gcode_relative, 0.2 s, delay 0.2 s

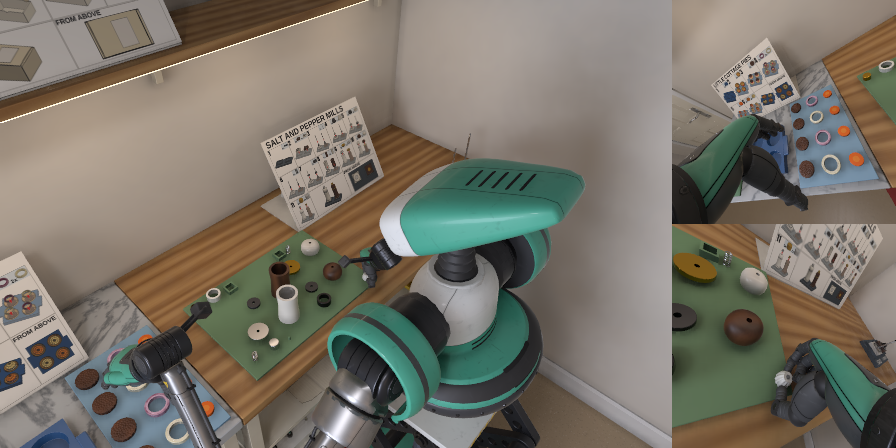R 361 -159 7, -1 -1 -100, 81 -58 0, 11, tips 17 28 106, 17 65 108, 6 43 74, -10 40 66, -22 39 59. L 342 480 239, 0 0 -100, -96 -26 0, 96, tips 15 12 123, 21 -106 124, 4 -106 125, -13 -107 122, -28 -104 102. Base. Camera -231 600 1037, 52 -55 -65, -73 -69 0

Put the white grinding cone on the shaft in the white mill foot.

T1 G91 G1 X0.2 Y0.2 Z5.1 A0.0 B0.0 C0.0 S0.0
T1 M100 (thumb) 1.0 2.2 -1.2
T1 M100 (index) 0.2 -1.7 -0.7
T1 M100 (middle) 0.0 0.0 -1.3
T1 M100 (ring) 0.0 0.0 -1.1
T1 M100 (little) 0.2 1.0 -1.4
